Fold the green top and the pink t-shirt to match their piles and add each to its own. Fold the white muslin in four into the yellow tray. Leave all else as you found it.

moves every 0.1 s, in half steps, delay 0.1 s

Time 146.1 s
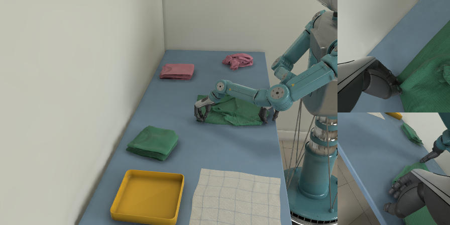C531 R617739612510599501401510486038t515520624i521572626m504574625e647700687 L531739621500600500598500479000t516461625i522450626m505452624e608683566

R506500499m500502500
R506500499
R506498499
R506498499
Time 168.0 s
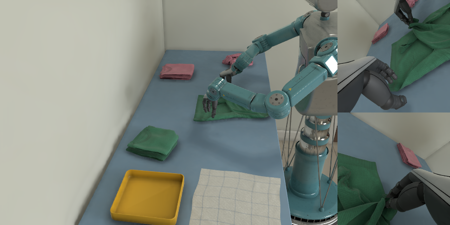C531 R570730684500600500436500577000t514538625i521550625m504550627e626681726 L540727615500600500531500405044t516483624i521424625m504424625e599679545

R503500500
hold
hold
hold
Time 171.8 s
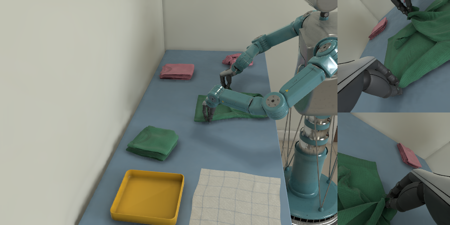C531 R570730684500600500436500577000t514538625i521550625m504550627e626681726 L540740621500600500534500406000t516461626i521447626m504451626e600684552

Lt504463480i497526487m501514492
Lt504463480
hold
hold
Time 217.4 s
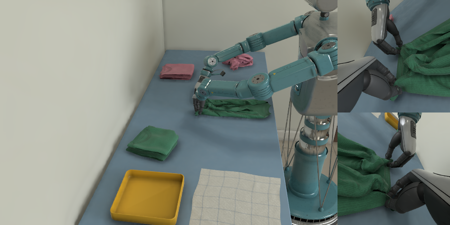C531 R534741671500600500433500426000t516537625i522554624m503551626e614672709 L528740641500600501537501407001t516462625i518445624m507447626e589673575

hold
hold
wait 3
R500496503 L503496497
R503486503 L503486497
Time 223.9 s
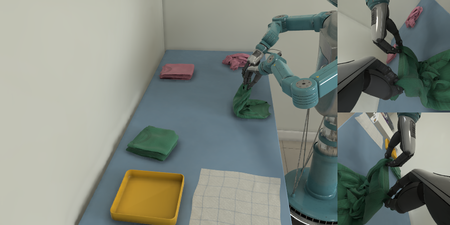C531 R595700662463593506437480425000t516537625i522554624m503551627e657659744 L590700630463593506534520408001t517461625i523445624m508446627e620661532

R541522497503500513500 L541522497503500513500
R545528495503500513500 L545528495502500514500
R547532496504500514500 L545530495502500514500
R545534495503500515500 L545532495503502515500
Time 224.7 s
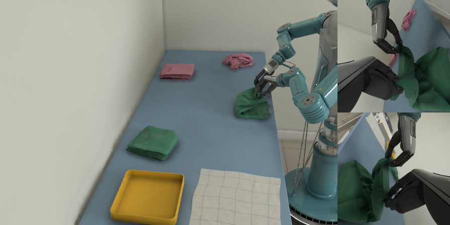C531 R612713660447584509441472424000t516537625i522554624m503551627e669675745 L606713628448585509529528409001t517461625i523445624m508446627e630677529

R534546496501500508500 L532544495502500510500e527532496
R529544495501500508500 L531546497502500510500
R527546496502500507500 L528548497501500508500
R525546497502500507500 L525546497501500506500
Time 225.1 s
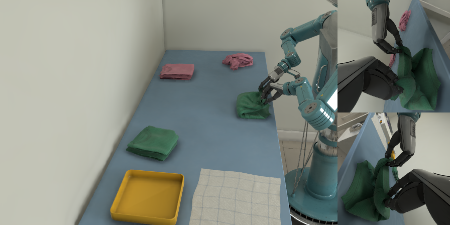C531 R619723659442581510443469424000t516537625i522554625m503551627e675682744 L613724628442581510527531409001t517461625i523445624m508446627e636684528

R522544498 L521544496501500506500
R517538498502500504500 L517538498
R511532499 L513532497500500503500
R508524499500500503500 L510524498
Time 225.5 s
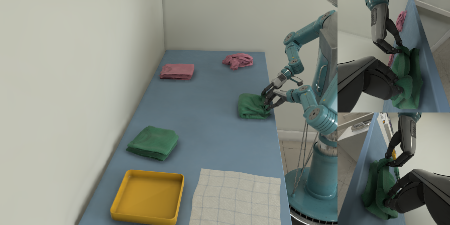C531 R622730659440579511444468424000t516537625i522554625m503551627e680687743 L616730627440579511526532409001t517461625i523445624m508446627e641689528

R506514499 L506514499
hold
hold
hold
hold
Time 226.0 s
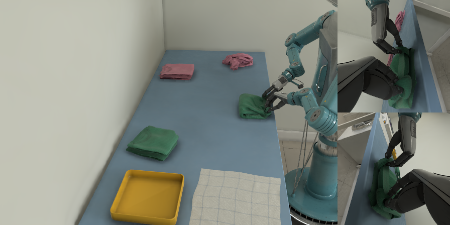C531 R622732659440579511444468424000t516537625i522554625m503551627e681688742 L617732627440579511526532409001t517461625i523445624m508446627e642690528

hold
R499500502 L497500500
hold
R499500502
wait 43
R494494501500500503500 L496494499500500503500
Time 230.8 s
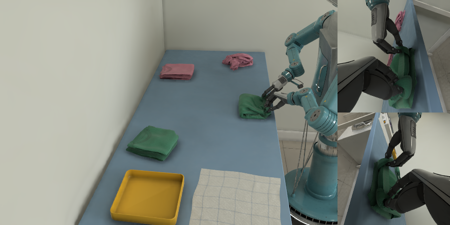C531 R622732659440579511444468424000t516537625i522554625m503551627e681688742 L617732627440579511526532409001t517461625i523445624m508446627e641690528

R489488504 L490486500502500504500
R485482506499500504500 L484482500501500506500
R482478506501500506500e489486507 L482480501501500506500
R478474505501500508500 L476476501502500507500
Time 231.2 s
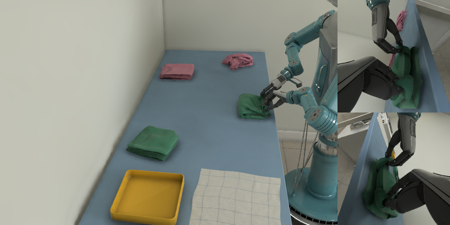C531 R619728660437577511445466424000t516537625i522554625m503551627e680686743 L613728627437576511525534409001t517461625i523445624m508446627e640688528

R477474507502500510500 L473472501502500510500
R474476507504500514500 L473474501502500514500e490488500
R474480507503500518500 L473480501503500518500e494494501
R479492506504500524500 L479492501504500524500
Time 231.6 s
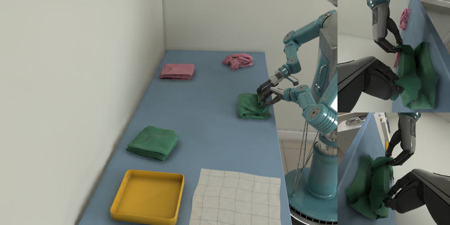C531 R614723661430570513448463423000t516537625i522554625m503551627e678684744 L608723628430570513522538410001t517461625i523444624m508446627e639686528

R489502504505500529500 L487502500506500528500
R493508502505500532500 L494508501506500531500
R496510502506500531500 L497510500505500532500
R497512500506500531500 L497512500505500532500
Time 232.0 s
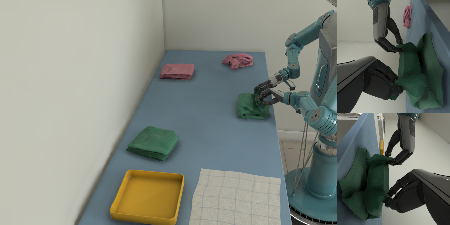C531 R611724662417554515457455421000t516537625i522554625m503551627e683689742 L605724628417554515513545412001t517461625i523444624m508446627e643691528

R500512500506500531500i497480490e511520486 L500512500506500531500
R503514500505500529500e507518485 L504514498506500531500
R507516501505500529500 L507516498505500529500
R513518500505500529500 L511518499505500529500
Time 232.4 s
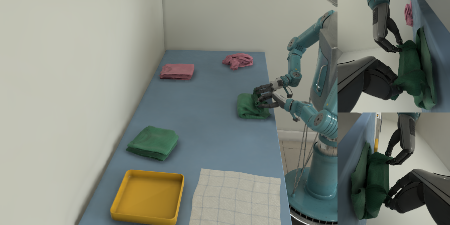C531 R611726662407534517467450420000t516538625i522554625m503551627e685693738 L605726628407534517503550413001t517461625i523444624m508446627e647695530

R517520495505500529500 L515520497505500529500e509518518
R517518495504500527500 L518518497506500525500
R518518497505500522500 L518516497505500522500
R514514498503500518500 L517514498503500518500
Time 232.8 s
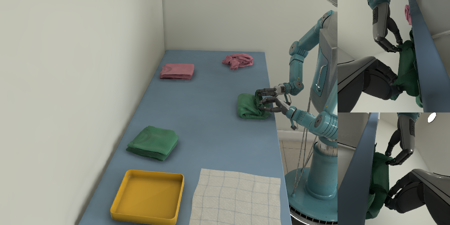C531 R615730661402514517478448418000t516538625i522555625m503551627e686698734 L609729627402513518492553416001t517461625i523444625m508446627e649699534

R513512497502500514500 L513514497502500514500
L506508499
R503502500
hold
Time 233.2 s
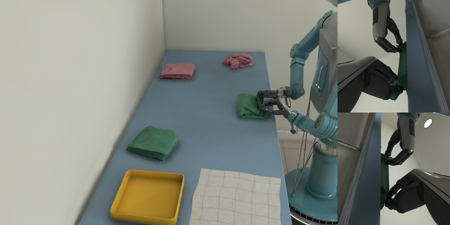C531 R616730661402509517481447418000t516538625i522555625m503551627e687699732 L610731627402509518490553416001t517461625i523444625m508446627e650700535

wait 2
R499500502502500501500
hold
R502500501 L501500498
R510502500 L509502495
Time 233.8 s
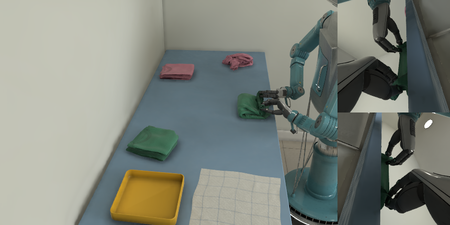C531 R617730661402508517481447417000t516538625i522555625m503551627e687699732 L611731627402509518490553416001t517461625i523444625m508446627e650700535

R518504499 L519504492
R527506499 L525506492
R530508498 L529508493
R531510497 L529510493
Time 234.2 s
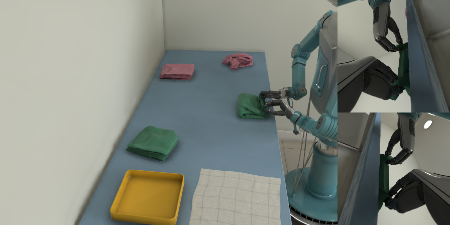C531 R621732660402509517481447417000t516538625i522555625m503551627e689700732 L615732626402509518490553416001t517461625i523444625m508446627e653701534

R528510497 L528510494
R525512497 L525510494
R518510499 L518508497
L510506498
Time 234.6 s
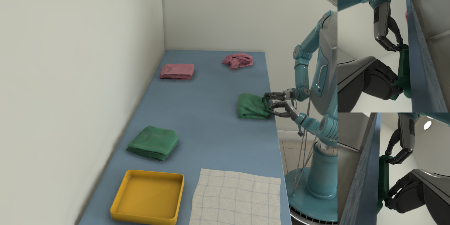C531 R626734660402508517481447417000t516538625i522555625m503551627e692701732 L620734625402509518490553416001t517461625i523444625m508446627e655702534

R503502500
hold
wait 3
R502500501m503485491 L500500497t502466483m497515492
R505500504t502523489i498489494m502494495 L502502494t501478489i498510495m496508495
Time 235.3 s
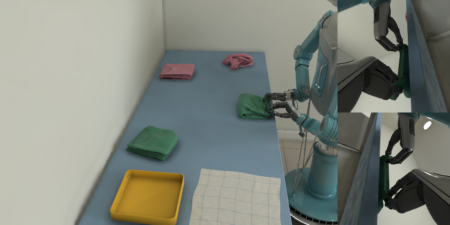C531 R627734660402508517481447417000t516538625i522555625m502551627e692701732 L621734625402509518490553416001t517461625i523444625m509446627e656702534

R508502506t500499498i499507499m501511498 L505502491t498502498i499494500m495492498
R508502509t499481500i500519500m501520500 L506502489t498520500i500484501m495481498
R511504509t499477501i501521501m501524500 L509502489t498523501i499481501m498480499
R512502504t499480501m501517500 L509502492t499521500i499484500m499484499
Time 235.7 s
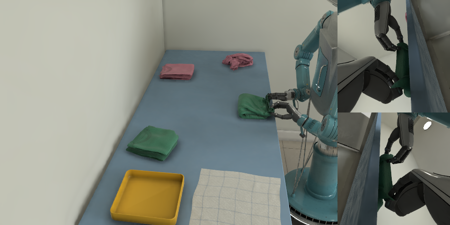C531 R629735661402509517481447417037t515522625i521573625m504573626e693701733 L622735622402509518490553416036t515478625i522427625m504427625e656702533

R513502500t500492500i500506500m501507499 L512504494t500509500i499493500m500494500
R514502498 L513504497t500502500i500499500
R514504498i500499500m500499500 L514502498
R514502498t500501500 L514502498
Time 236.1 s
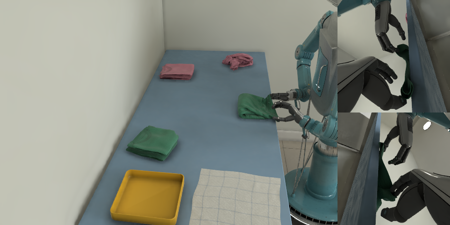C531 R631735661402508517481447417044t515517624i521576625m505576625e694701733 L624735622402509518490553416044t515483624i521424625m504424625e658702532

R514502496 L514502498
R513502497 L513502497
R510502498 L510500498
R508500499 L507500498
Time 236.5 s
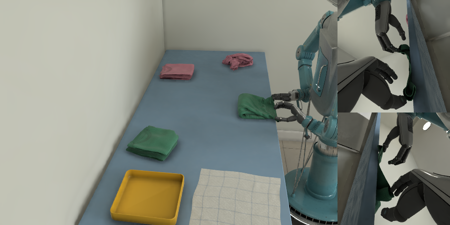C531 R634735661402508517481447417043t515518624i521576625m504576625e696701732 L627735621402509518490553416044t515483624i521424625m504424625e659702532

hold
hold
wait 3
Rt500499500i500501500m500501500 L500498500
R503490505498500496500t500494500i500506500m500506500 L503490497501500498500t500506500i500494500m500494500
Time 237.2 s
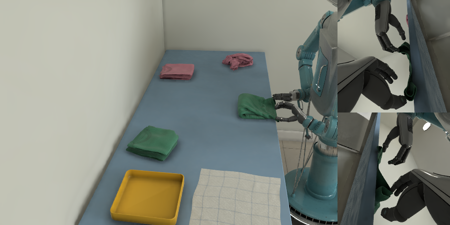C531 R635735661402509517481447417044t515518624i521576625m504576625e696701732 L628735621402509518490553416044t515483624i521424625m504424625e659702532

R508478509495500493500t500488500i500512500m500512500e501484518 L503478493502500494500t500511500i500489500m500489500
R510470513495500491500t500484500i500516500m500516500 L503470490502500491500t500516500i500484500m500484500
R507466513495502491500t500487500i500513500m500513500 L502466488502498488500t500513500i500487500m500487500e492480475
R503464513492502488500t500492500 L498464490503498484500
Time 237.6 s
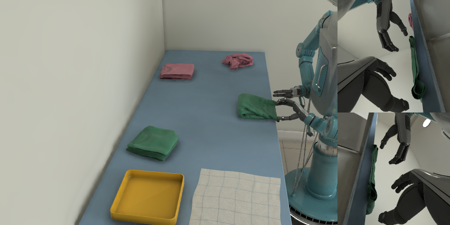C531 R636729663403516518476445420076t515502625i521593625m504593625e697697737 L628729619403516517494555416076t515498625i521407625m504407625e659699528

R496464512488502486500 L492464491504498483500
R484464513488502483500 L482464493505498481500
R473464511489504481500 L471466497505496478500
R459466513488504480500 L457464499506496477500
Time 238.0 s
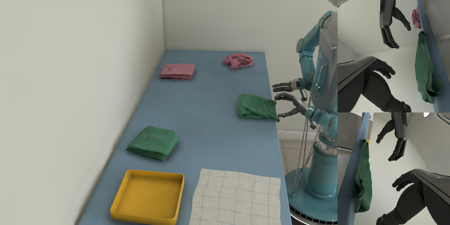C531 R633722666406530518467443425080t515500625i521594625m504594625e698693742 L624722618406530516505557418079t515500625i521406625m504406625e657695523

R449466515485504477500 L448466501507496475500
R442468515483504476500 L441468504507496472500
R439470515483504476500e467476515 L438470507508496471500
R443476513484506475500e466478511 L444476506507494469500
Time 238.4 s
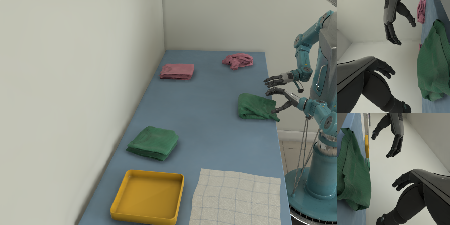C531 R622717669412546516457441432080t515500625i521594625m504594625e693688746 L613717619412546515517559421079t515500625i521406625m504406625e652690521

R450482508486506473500e467482506 L451484507504492470500
R457486506486508473500e468486502 L457488509504492470500
R461490504486508473500 L460490511504492470500
R460492501487510472500 L462490513502492468500
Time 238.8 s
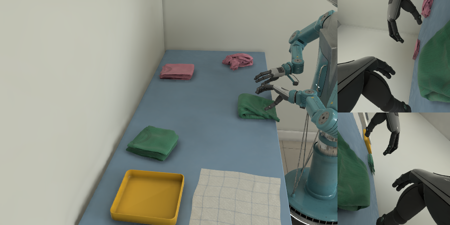C531 R613714670424563515442444441080t515500625i521594625m504594625e686685747 L604715620424563512534556425079t515500625i521406625m504406625e645688523

R460492501488510470500 L464492512501490470500e460484521
R462492500490510471500 L464492512501490470500e458484523
R464494500489508473500 L466494514501492470500
R466496498487508472500 L469496513502492468500
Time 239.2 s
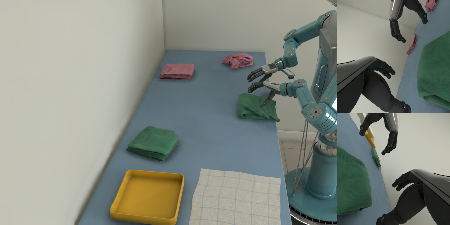C531 R605713670441580513426454450080t515500625i521594625m504594625e677682745 L596713623441580508552546428079t515500625i521406625m504406625e637685527

R466494498487510472500 L469494513502490468500
R468494498487510472500 L470494515501490470500
R470496496487508472500 L473496514501492470500
R473496496490508471500 L474496513502492468500
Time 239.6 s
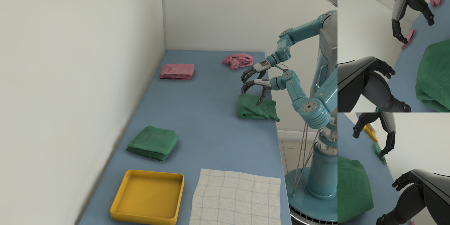C531 R599713669458590509416465458080t515500625i521594625m504594625e669679743 L592713626457590506564535432079t515500625i521406625m504406625e630682533

R474496494490510471500 L476496511502490468500
R477498494487510472500e466480488 L478498511501490470500
R480500496487510472500e469480491 L481500511501490470500
R481502498489510473500e472484487 L483502512501490470500
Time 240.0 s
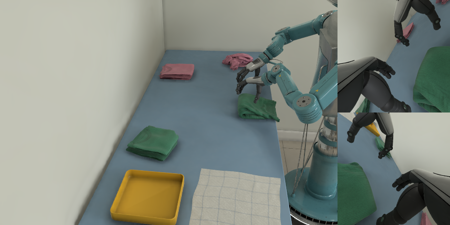C531 R595713668480598503407482468080t515500625i521594625m504594625e662675740 L587713628480598504576518438079t515500625i521406625m504406625e625679538

R480504496489510473500 L484504510501490470500
R480506496489508473500 L484508510501492470500e481484521
R483510496489508473500 L482510509501492470500
R483512496489510473500 L484512510501490470500
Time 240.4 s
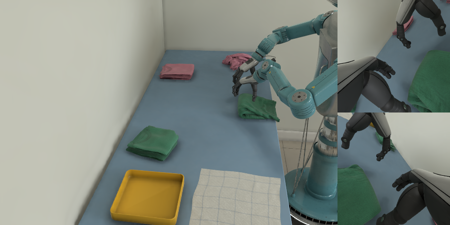C531 R591715667500600495403499475080t515500625i521594625m504594625e657673737 L585715631502600504582501443079t515500625i521406625m504406625e621676543

R483514496489510473500 L487514510501490470500
R484514495489508473500 L487514510503492471500
R487514494489508476500 L488514508503492474500
R488516496490508477500 L491516508502492476500
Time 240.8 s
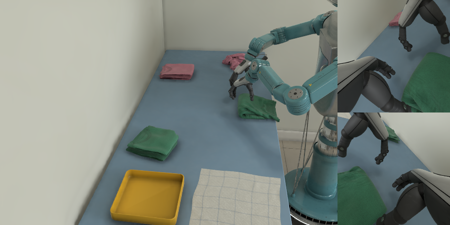C531 R589717666517598487403514480080t515500625i521594625m504594625e653673732 L583717632520598506584486448079t515500625i521406625m504406625e619676548

R491516495491508480500 L494516508500492477500
R493516497492508481500 L494516508501492480500
R495516496494506482500 L495514506501494483500
R495514496494504485500 L496514505501494483500
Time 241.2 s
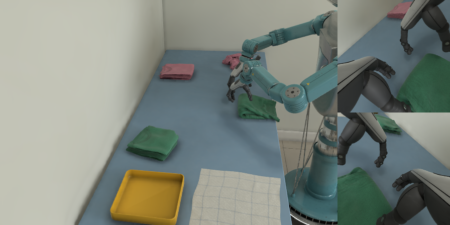C531 R588720665530593481405527484080t515500625i521594625m504594625e650673729 L583720634534594508584474452079t515500625i521406625m504406625e618677552

R495512496493504487500 L497512503500496484500
R497510497494504488500 L497510503500496487500
R497508497498504490500 L497508503500496490500
R498506499498502496500 L500506503502498494500
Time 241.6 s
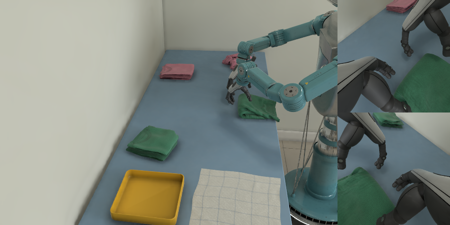C531 R588722664537590476407535485080t515500625i521594625m504594625e648674726 L582722635543590509582465454079t515500625i521406625m504406625e617677555

R500502500498502499500
L500500500500500500500
hold
hold
R498510499 L502510501
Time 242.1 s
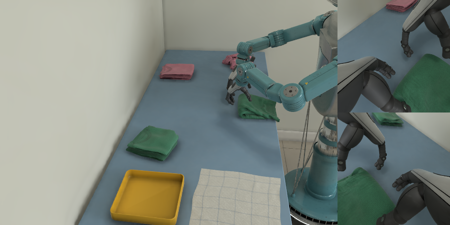C531 R588723664538589475408535486080t515500625i521594625m504594625e649674726 L582723635544589510582465454079t515500625i521406625m504406625e617677555

R500520497 L503520503
R502530494 L505530504
R503534493 L503534505
R503538493 L503536505
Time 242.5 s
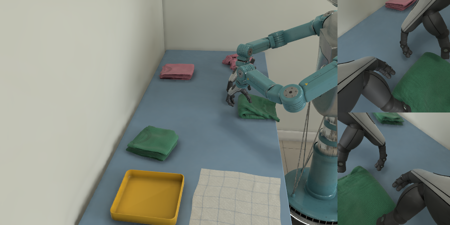C531 R588727663538589475408535486080t515500625i521594625m504594625e649677725 L583727636544589510582465454079t515500625i521406625m504406625e619679556

R503536493 L503536505
R502530494 L503532505
R501526496 L503526505
L503514503
